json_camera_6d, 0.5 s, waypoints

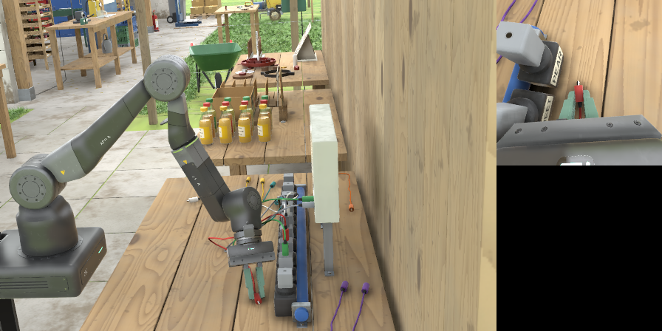R 20 310 1563, 14 96 -22, -98 11 -14, 15. Base. Camera 794, -7 -95 -31
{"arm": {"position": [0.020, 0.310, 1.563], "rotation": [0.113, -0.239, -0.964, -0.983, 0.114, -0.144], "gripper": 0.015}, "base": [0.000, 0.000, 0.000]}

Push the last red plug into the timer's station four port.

{"arm": {"position": [0.017, 0.273, 1.551], "rotation": [0.107, -0.238, -0.965, -0.984, 0.113, -0.137], "gripper": 0.000}, "base": [0.000, 0.000, 0.000]}
